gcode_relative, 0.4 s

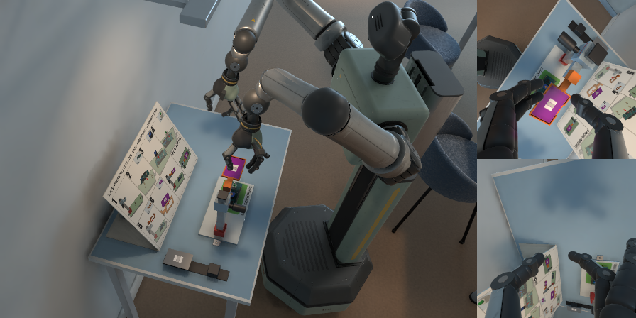R 497 -236 959, 24 0 -97, -90 37 -22, 37, tips 0 -28 144, 23 103 129, 0 27 146, -23 103 129. L 459 77 1023, 15 20 -97, 97 17 18, 43, tips 0 32 145, 23 -29 147, 0 -29 147, -23 -102 130. Base. Camera 641 858 2037, -14 -62 -78, -99 13 7

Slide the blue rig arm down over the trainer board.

T1 G91 G1 X-0.2 Y-0.3 Z0.0
T2 G91 G1 X-2.3 Y52.6 Z7.8 A-13.9 B-3.4 C25.7 S27.4
T2 M100 (thumb) 0.0 -6.2 -0.9
T2 M100 (index) 0.0 5.8 0.0
T2 M100 (middle) 0.0 5.8 0.0
